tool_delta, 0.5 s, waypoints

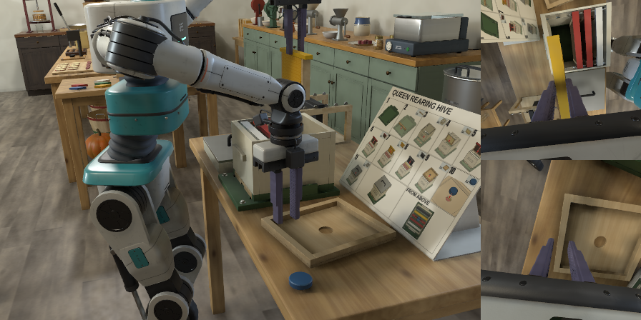R 80 455 868, 0 100 0, 90 0 44, 30. L 145 161 1278, 0 100 1, -96 0 -27, 22. Base. Camera 529, -1 35 94, 100 4 0

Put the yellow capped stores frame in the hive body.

R500500500500500500500 L576532544500501500478 B500500500
